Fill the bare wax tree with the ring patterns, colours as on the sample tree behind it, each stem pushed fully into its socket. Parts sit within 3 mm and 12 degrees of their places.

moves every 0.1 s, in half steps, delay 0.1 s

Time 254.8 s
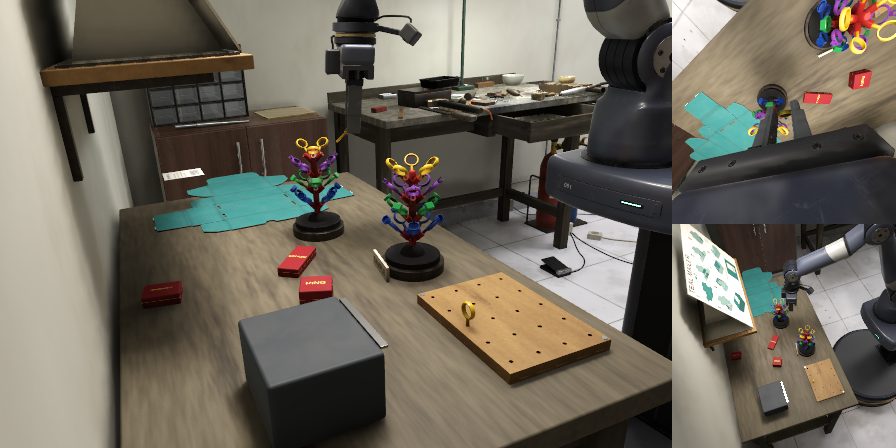C521 R505541456494600499500499400021e582440465

R484518524500528496500
R489512511500514498500
R496506504
R500502500
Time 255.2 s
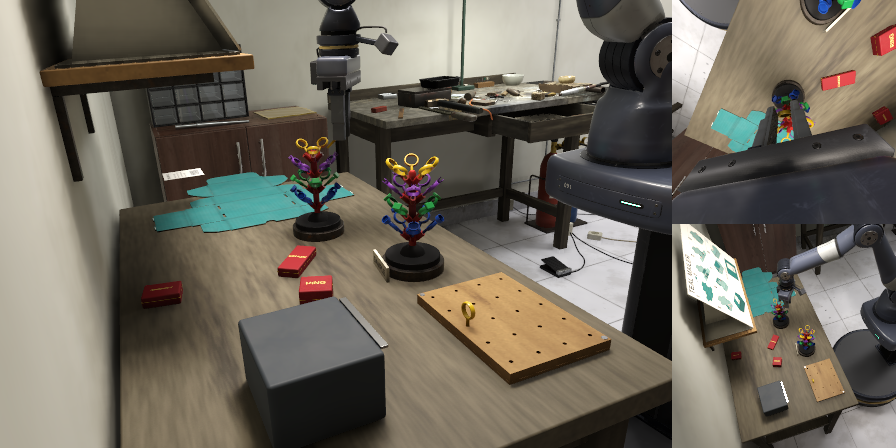C521 R501545462498600500475500403021e575444467

hold
hold
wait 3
R502498498
hold
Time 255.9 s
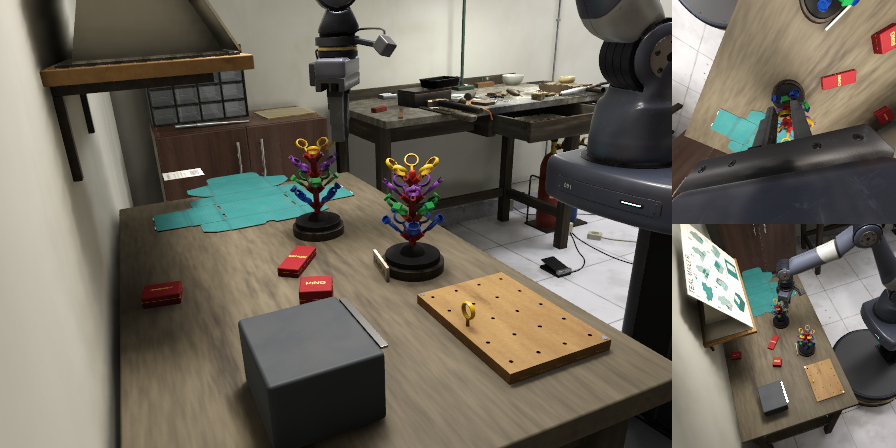C521 R501545462498600500475500403021e575444467

hold
R502500500
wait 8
R497502506
R495504508
